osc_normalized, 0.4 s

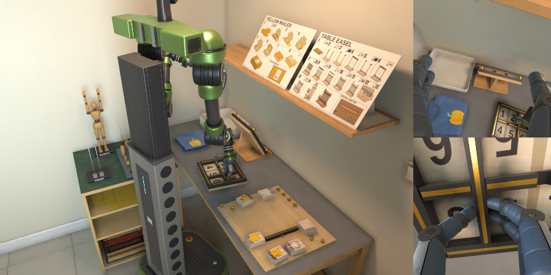R 366 -27 36, -1 4 -100, 43 90 4, 11, tips 0 -15 145, 12 13 147, -12 14 146. L 474 324 580, 81 -18 -55, -14 -98 11, 126, tips 0 75 145, 12 -74 147, -12 -74 147. Base. Camera -790 -1274 1268, 54 67 -50, 77 -64 -3

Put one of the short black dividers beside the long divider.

[0.000, 0.000, 0.000, 0.000, 0.000, 0.000, 0.69, 0.000, -0.085, 0.021, 0.000, 0.088, 0.021, 0.000, 0.075, 0.020, 0.000, 0.000, 0.000, 0.000, 0.000, 0.000, -1.00, 0.000, 0.000, 0.000, 0.000, 0.000, 0.000, 0.000, 0.000, 0.000, 0.000, 0.000, 0.000]
